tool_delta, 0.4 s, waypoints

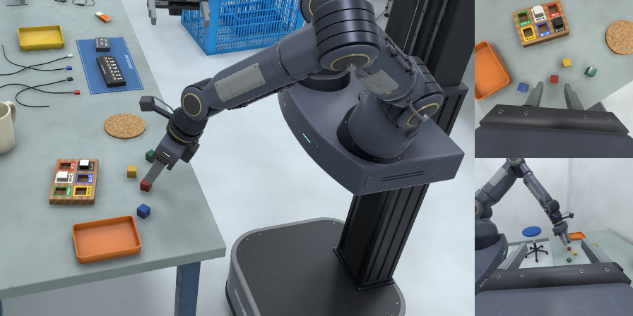R -67 624 1255, 17 16 -97, -98 -4 -18, 110. L -88 818 952, -40 91 12, 28 0 96, 42. Camera 880, 6 63 78, 99 -10 0

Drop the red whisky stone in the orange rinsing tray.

R500501500 L498501539500500500500
